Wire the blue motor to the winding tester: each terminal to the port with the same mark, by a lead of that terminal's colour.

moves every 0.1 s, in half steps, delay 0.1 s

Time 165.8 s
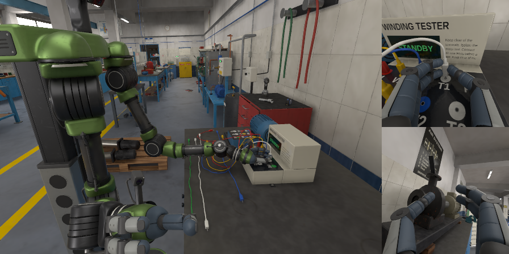C521 R491550292547442433412474460041t500471645i512528647m488528646e419623389 L591624465598510520519512402006t500512644i512487646m488489646e449617489

L498524501500500503500
L498532501501500504500
L500532503500500507500
L498534501
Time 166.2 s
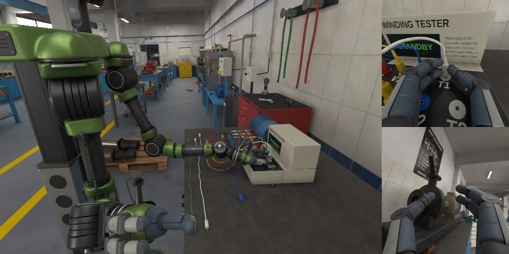C521 R490550292547442433412474460041t500471645i512528647m488528646e419623389 L591625465597510520519512402006t500511644i512487646m488489646e449616489

L500534503
L500534503t500474485i500521490m500521490
L500524503
L498514504498500501500
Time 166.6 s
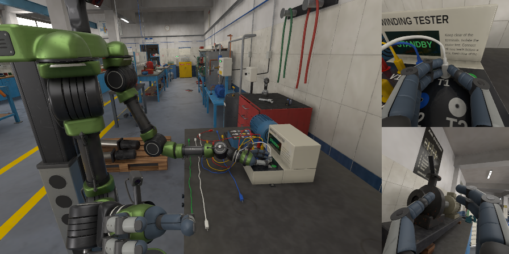C521 R490550292547442433412475460041t500471645i512528647m488528646e419623389 L591626465597511520519512403006t500511644i512487646m488489646e450616489

L497504502499500498500
L497498502
L497494502
hold
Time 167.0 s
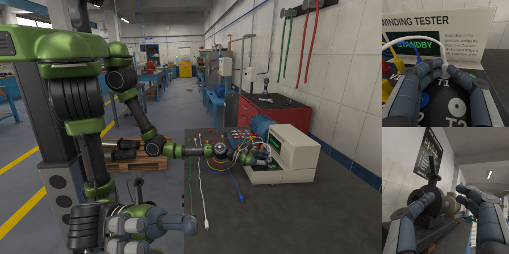C521 R491550292547442433412474460041t500471645i512528647m488528646e419623389 L591626465597510520519512402006t500511644i512487646m488489646e449617489

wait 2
Lt500479489i500517493m500517492
Lt500481491i500516494m500516493
Lt500478488i500518492m500518491
Lt500482491i500515494m500515494
Lt500494497i500505498m500505498
L498498501t500501500i500499500m500499500
Lt500502500i500498500m500498500
L494498499499500498500t500502500i500497500m500497500
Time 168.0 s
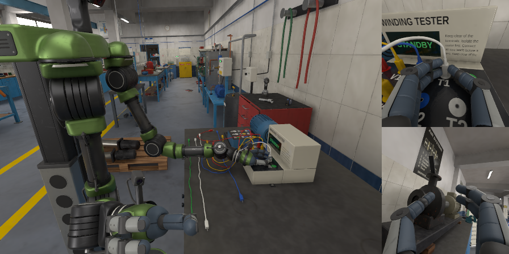C521 R491550292547442433412474460041t500471645i512528647m488528646e419623389 L591626465597511520519512402010t500514644i512486646m488487646e449617489

L474490495498500494500t500503500i500496500m500496500
L448480487490500487500t500513500i500488500m500487500
L425466474472496483500t500513501i500489500m500487500
L412454463451490482500t500510501
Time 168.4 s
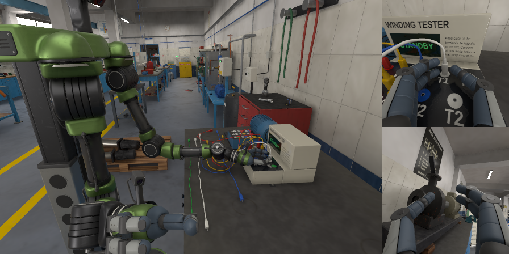C521 R491550292547442433412474460041t500471645i512528647m488528646e419623389 L585623463598507520520506402031t500524645i512476646m488477647e443619489

L410450457432484483500i500496500
L412460453420480490500t500502500
L420474450412478499500
L430490450414478509500
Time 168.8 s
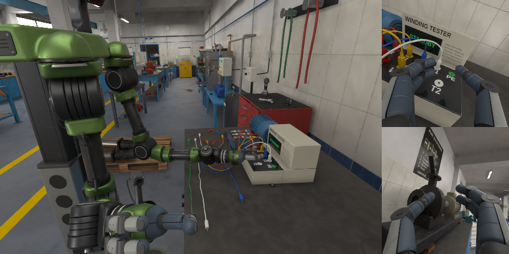C521 R491550292547442433412474460041t500471645i512528647m488528646e419623389 L572617456596510526528466410039t500529645i512472646m488472646e433621489

L438500451419480519500
L443512448420480527500
L447518442421480535500
L449518436421480542500
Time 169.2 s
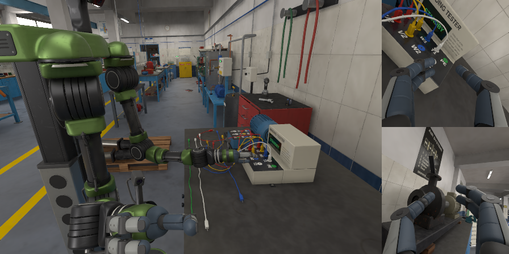C521 R491550292547442433412474460041t500471645i512528647m488528646e419623389 L564618449591530528541438433039t500529645i512472646m488472646e431621487

L453518430422480549500
L456520425426482558500
L458520421431482565500
L461528422439486571500
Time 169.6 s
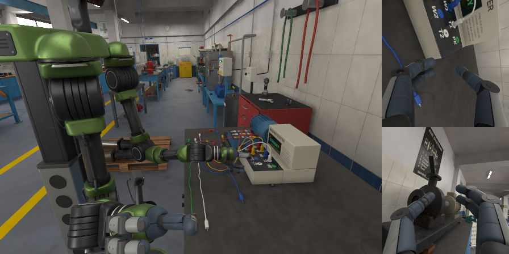C521 R491550292547442433412474460041t500471645i512528647m488528646e419623389 L556622436573566516568432472039t500529645i512472646m488472646e436620481

L463534425446488578500
L469546436457492585500
L476556445466494588500
L484558462477494582500
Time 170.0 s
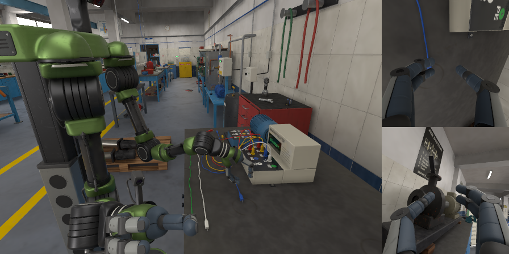C521 R491550292547442433412474460041t500471645i512528647m488528646e419623389 L550630424537593498593463492039t500529645i512472646m488472646e447615474

L492556476485496574500
L496544488492496556500
L496532495497498540500
L497520500
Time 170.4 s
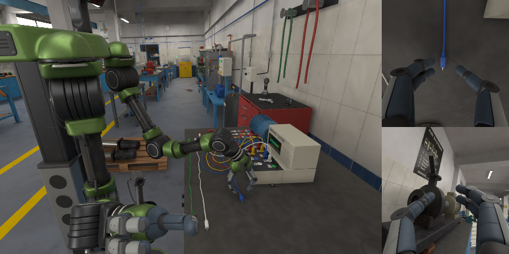C521 R491550292547442433412474460041t500471645i512528647m488528646e419623389 L549639421503600492600497495039t500529645i512472646m488472646e459608469

L497508502500500510500
hold
L498500501
hold
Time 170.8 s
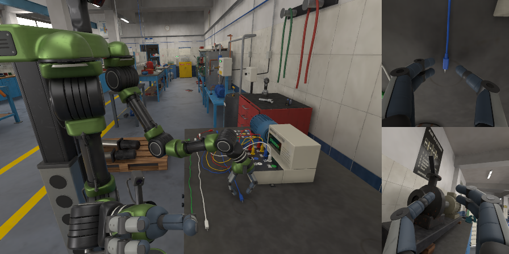C521 R491550292547442433412474460041t500471645i512528647m488528646e419623389 L549640421498600492600501495039t500529645i512472646m488472646e460607469

hold
hold
L498512504500504500500t500499500i500501500m500501500
L499524506500508500500t500495500i500504500m500505500
L500534507500510500500
